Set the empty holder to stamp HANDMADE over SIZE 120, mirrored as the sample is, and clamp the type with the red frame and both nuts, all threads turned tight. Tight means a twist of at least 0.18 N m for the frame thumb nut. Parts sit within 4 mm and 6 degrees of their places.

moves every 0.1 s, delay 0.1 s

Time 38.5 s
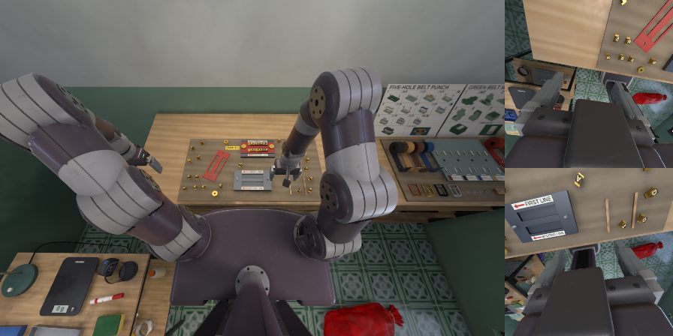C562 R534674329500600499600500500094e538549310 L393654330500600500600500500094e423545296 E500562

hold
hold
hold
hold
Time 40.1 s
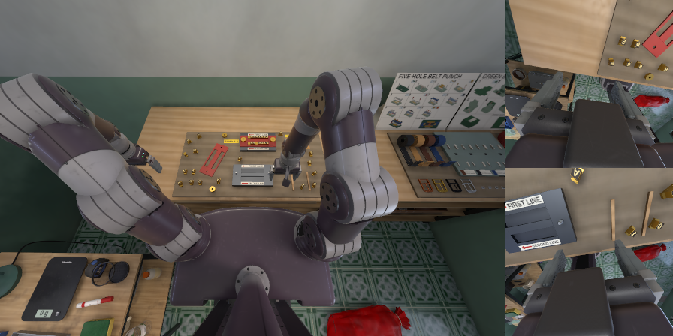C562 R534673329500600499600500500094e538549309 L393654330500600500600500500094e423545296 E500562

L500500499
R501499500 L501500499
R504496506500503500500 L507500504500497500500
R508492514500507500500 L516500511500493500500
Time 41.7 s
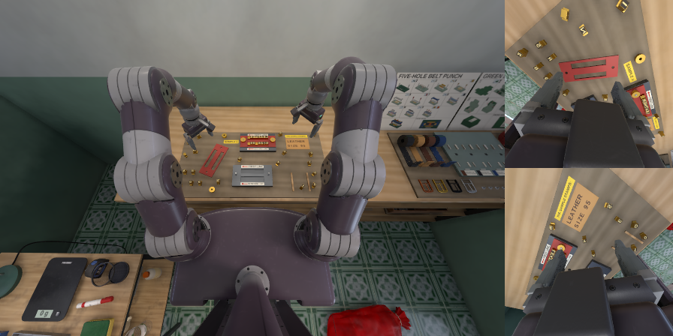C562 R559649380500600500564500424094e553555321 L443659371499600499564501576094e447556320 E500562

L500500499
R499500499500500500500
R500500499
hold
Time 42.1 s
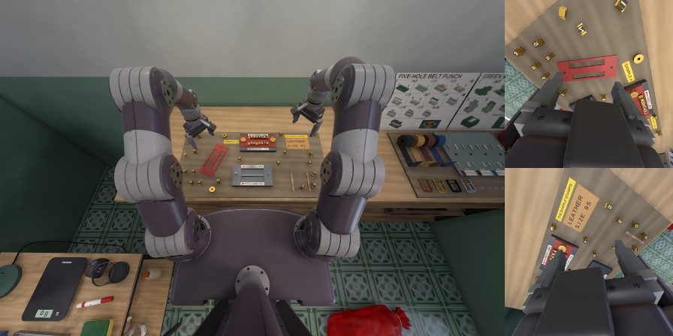C562 R559650380500600500564500423094e553555321 L443660371500600500565500576094e448556320 E500562

hold
hold
L500499498
R500498498 L500498498
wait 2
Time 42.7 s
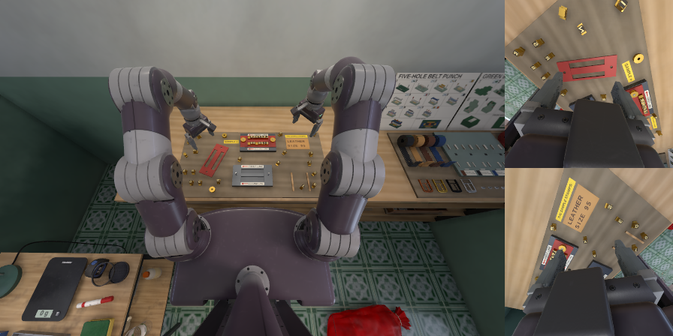C562 R559649380500600500564500423094e553555321 L443659371500600500565500576094e448555320 E500562

hold
R506509497500504500460 L494506507500503500460
R515521494500508500460 L488514518501507501460
R526537492500513500460 L480525533502512501460
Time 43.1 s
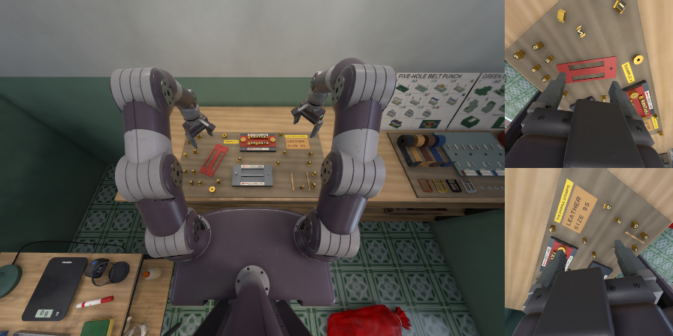C562 R560652379500600500561500421077e553555322 L442661373500600500567500574068e447557321 E500562

R535548490501518500472 L473533544503516502480
R539554488501521500500 L469537548503518502500
R538552488500520500500 L469536547503518503500
R530541489500516500500 L476528537503514503500
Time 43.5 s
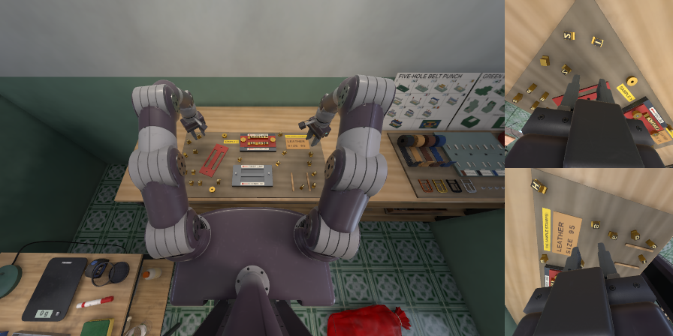C562 R575672375500600500539500408034e562564326 L431675391498600503582500557035e441574332 E500562

R521528492501511499500 L483519525503510502500
R511515495501506499500 L491510512
R503506498 L496505503
R500501499
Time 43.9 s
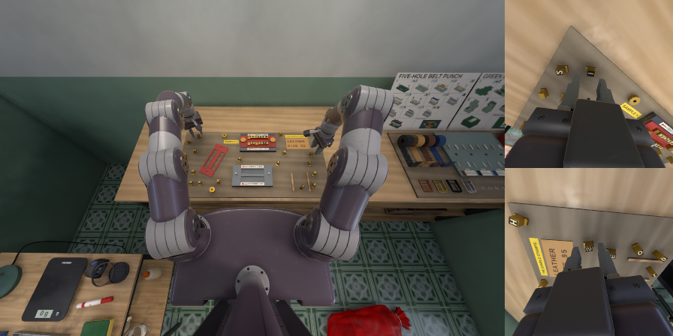C562 R582683372500600500526500403034e568573329 L425682401497600505588500547035e438590338 E500562

hold
hold
hold
R500507500500501500500
R500516500500502500500
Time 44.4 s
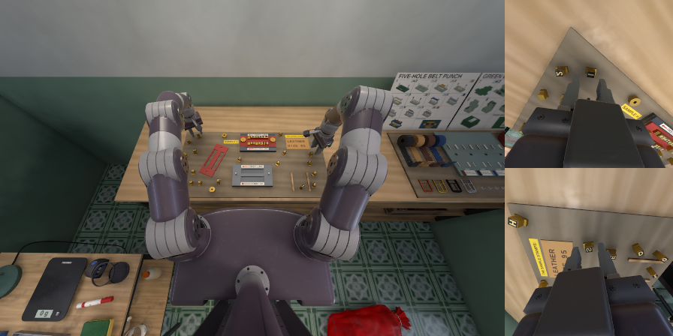C562 R582685373500600500525500403034e569574330 L425683401497600506588500547035e438591339 E500562

R500520500500502500500
R500518499
R500512499501501500500
R500506499
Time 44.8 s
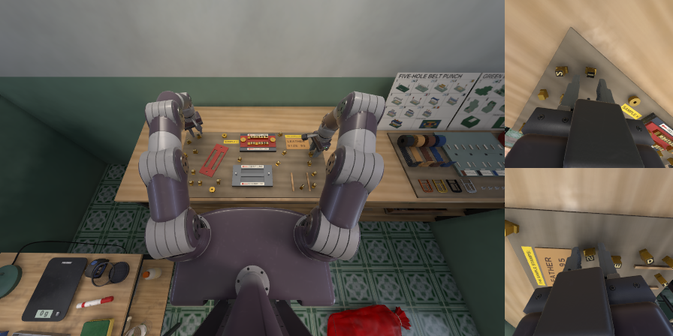C562 R582692373500600500524500403034e569579331 L425683401497600506588500547035e437591338 E500562

hold
hold
hold
R500499499500500500475
hold
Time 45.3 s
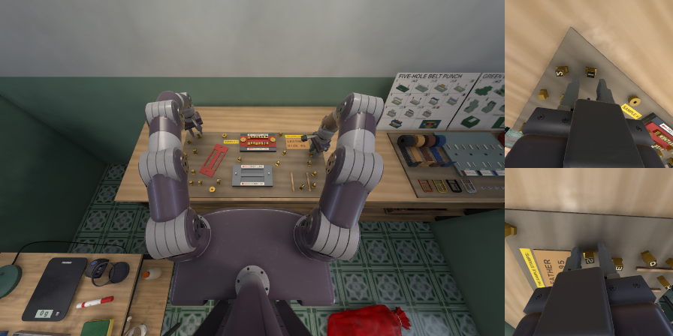C562 R582693373500600500523500403034e569580332 L425683401497600506588500547035e438591339 E500562

hold
hold
R500492499
R499479499
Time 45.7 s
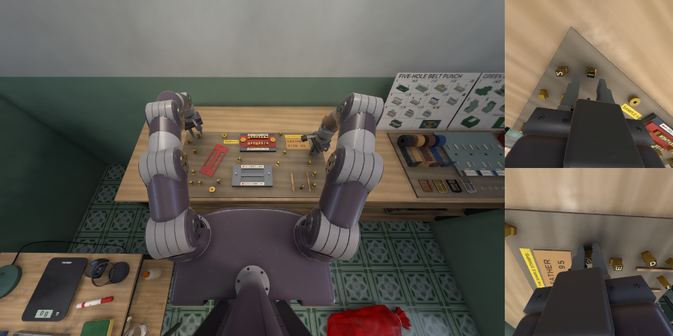C562 R582692373500600500523500403015e569579332 L425683401497600506588500547035e437591338 E500562

R498471498500498500500
R497471497500496500500
R490479494500489500500
R480487489500477500500
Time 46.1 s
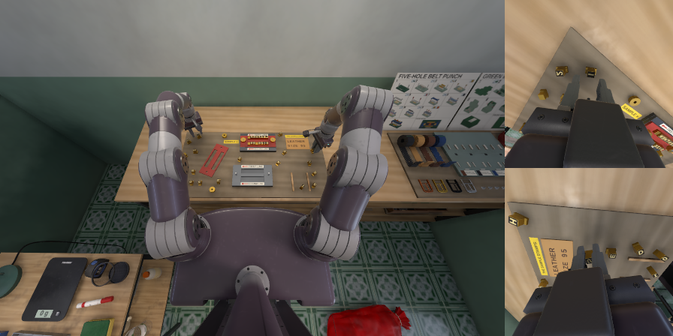C562 R580681372500600501531501405015e567571328 L425683401497600506588500547035e437591339 E500562

R468494483499464500500
R457497477499452500500 L500499499
R450499474500444500500
R448499473500442500500
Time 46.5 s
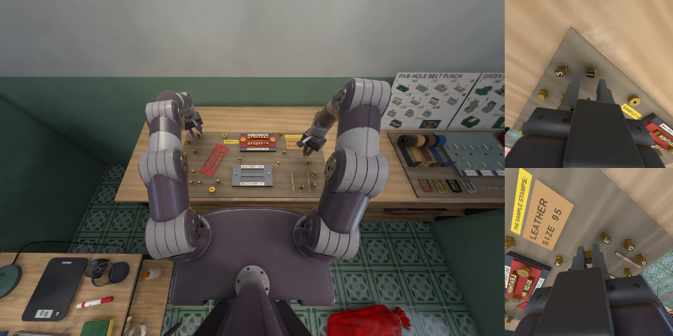C562 R564680364500600501582500443015e557564325 L425683401497600506588500547035e438591339 E500562

R448499472499441500500
R448499472499441500500
R449499472499441501500
R449499472499441501500
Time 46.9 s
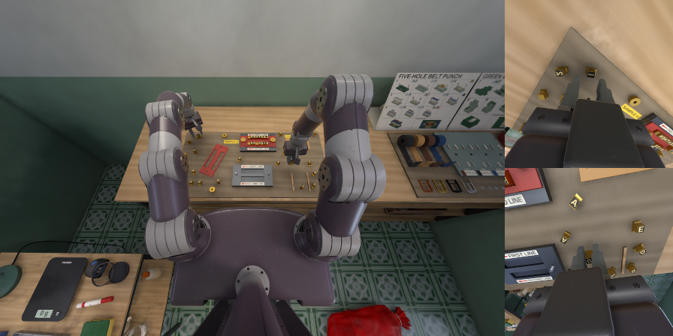C562 R542680352501600500597499525015e544560321 L425683401497600506588500547035e438591339 E500562

R448500472499441501500
R448500472499441500500
R451499474500443501500
R455499476500448501500
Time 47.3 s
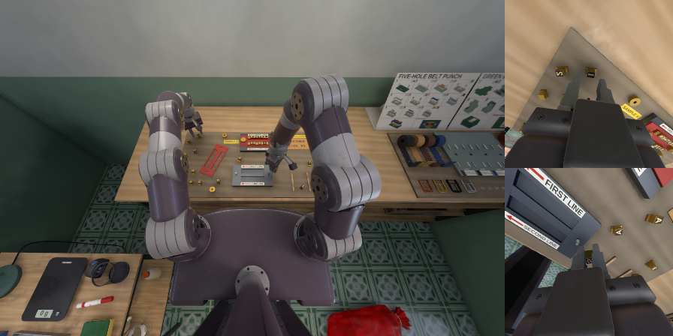C562 R523680342501600500554499584015e533558317 L425683401497600506588500547035e438591339 E500562

R464500480500458501500
R476501486499472501500
R486501492499484501500
R495502497
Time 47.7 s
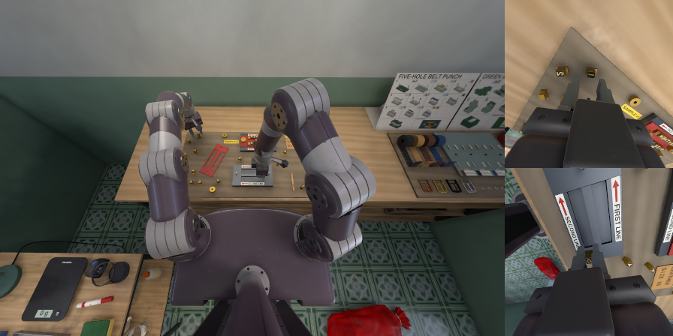C562 R510680336500600500503500600015e523558313 L425683401497600506588500547035e438591339 E500562

R499502499
hold
hold
R501499499
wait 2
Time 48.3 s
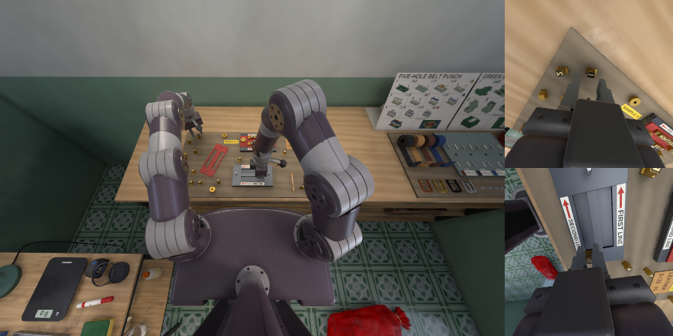C562 R509681335500600499500501600015e522558313 L425683401497600506588500547035e438591339 E500562

hold
R502499499
hold
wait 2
R501509499498500500500 L502504499
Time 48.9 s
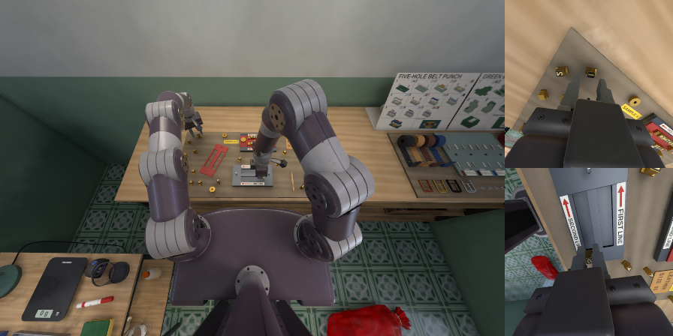C562 R510681335500600499500501600015e522558313 L425683401497600506588500547035e438591339 E500562

R502518499496500500500 L503509499501499500500
R502518499497500500500 L502512500
R502512499498500500500 L501512500500499500500
R502506500 L501511499
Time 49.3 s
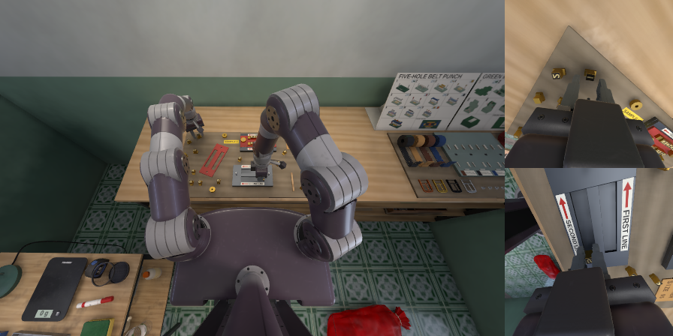C562 R510687335500600495500505600015e521563316 L425687401497600506588500548035e438593339 E500562

R502502501 L501510499
R502501501503500500500 L501506500
R502502499505500500500 L500504499
R503503499504500500500 L500502499
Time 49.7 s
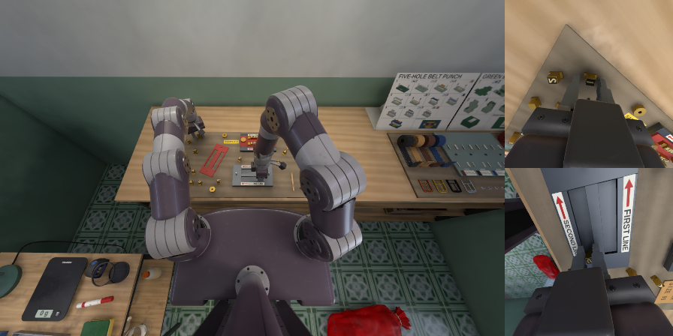C562 R511689336500600498501502600015e521565318 L425691402497600506588500548035e438598340 E500562

R503503499502500500500 L501501500
hold
Re498500504 Le500503500
hold
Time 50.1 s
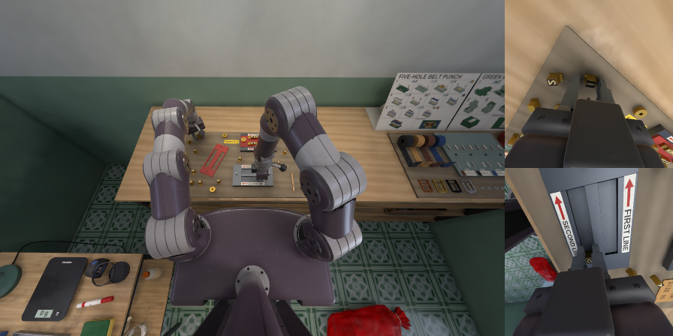C562 R511690335500600500501500600015e521566317 L426692402497600506588500548035e438598340 E500562

R503500499
R503500499500500499513 L501499499500500500475
hold
L501499499
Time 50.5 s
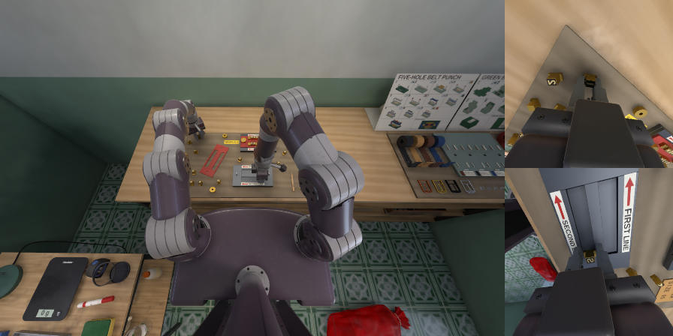C562 R511691335500600499501501600028e520566318 L426693402497600506588500548015e438599340 E500562

hold
R500497498 L500497498
R501488499 L500485499
R502479500501500500506 L501473499
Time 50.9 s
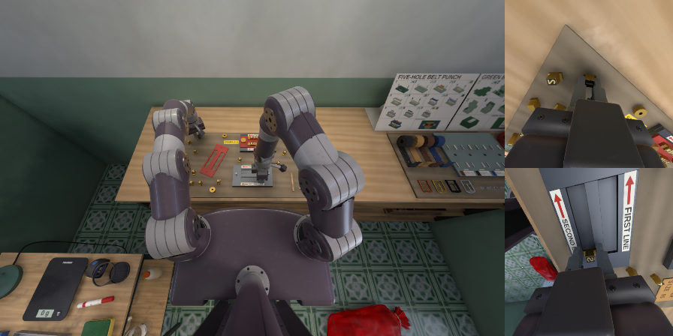C562 R511690335500600499501501600028e520566318 L425692401497600506588500548016e438599340 E500562

R507479504 L504470497500502501500
R513485510501502500500 L508475493500505501500
R525492522501504499500 L519484485499512500500
R537497534502506499500 L532491475498522500500
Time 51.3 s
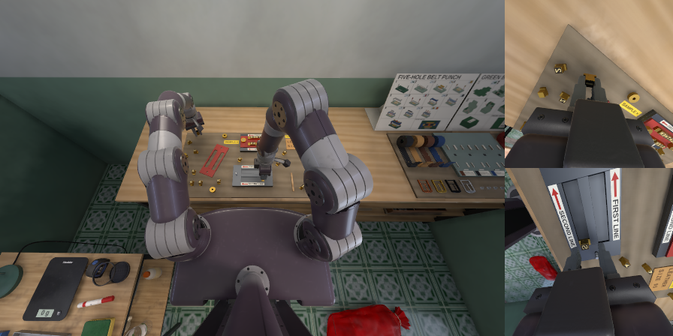C562 R515683339500600501502499600034e524560316 L427681400496600507590500544016e439590338 E500562

R550499546504508499500 L548495463498534500500
R560499554505509498500 L561497452498543500500
R566499558506510498500 L569498444498549500500
R567499559506510498500 L572498441497552500500
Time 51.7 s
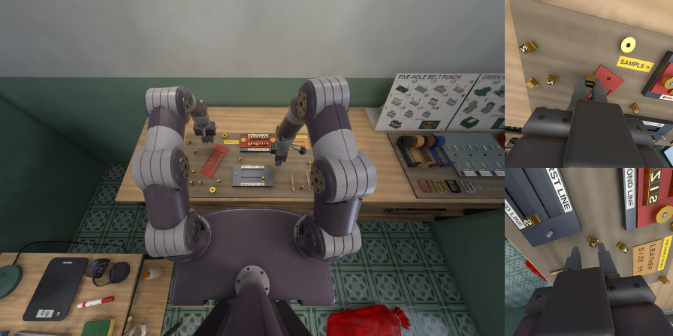C562 R536682359502600505514494599034e537562322 L448680383499600506600501493016e448575332 E500562

R567499560506510498500 L574499441497554499500
R567499561506510497500 L574499441498554498500
R565499560506510497500 L572499441499553498500
R563499557506510498500 L570499443500552498500
